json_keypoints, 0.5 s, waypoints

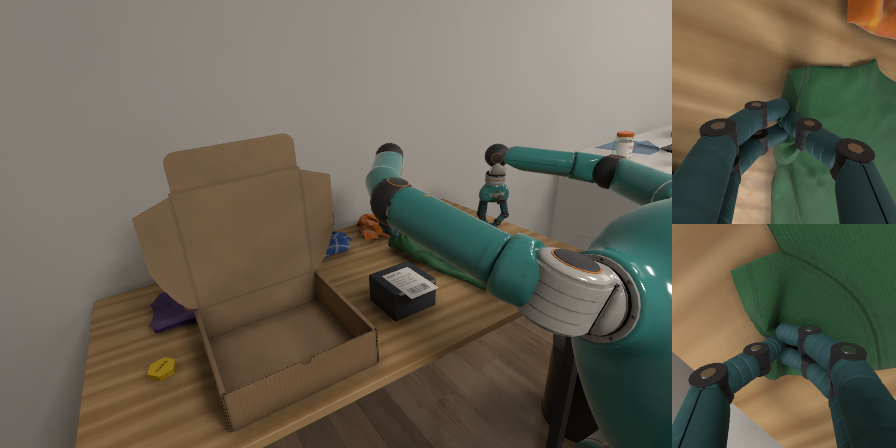R 613 -253 819, 0 1 -100, 54 84 1, 0, tips 0 -8 145, 12 2 146, -12 4 146. L 671 100 883, 8 -9 -99, 21 -97 11, 0, tips 0 7 146, 12 -4 148, -12 -3 146. Base. Camera -165 726 1362, 82 -42 -39, -49 -87 -9
{"right": {"points": [612.9, -254.4, 938.6, 607.9, -261.8, 818.5, 618.7, -244.9, 818.7], "thumb": [0.0, -8.4, 145.2], "index": [11.5, 1.8, 146.3], "middle": [-11.5, 3.9, 146.2]}, "left": {"points": [661.8, 111.0, 1002.4, 673.4, 89.9, 884.4, 669.1, 109.3, 882.2], "thumb": [0.0, 7.1, 146.1], "index": [11.5, -4.5, 147.8], "middle": [-11.5, -3.0, 146.5]}, "base": [0.0, 0.0, 0.000]}

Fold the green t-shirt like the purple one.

{"right": {"points": [613.6, -253.8, 938.0, 608.1, -261.8, 818.0, 618.7, -244.8, 818.1], "thumb": [0.0, 18.6, 128.6], "index": [11.5, -19.5, 134.0], "middle": [-11.5, -16.8, 134.6]}, "left": {"points": [650.2, 49.8, 1022.4, 664.4, 36.3, 903.6, 663.6, 56.3, 902.9], "thumb": [0.0, -22.5, 127.2], "index": [11.5, 20.9, 133.4], "middle": [-11.5, 18.4, 134.4]}, "base": [0.1, 0.0, 0.000]}
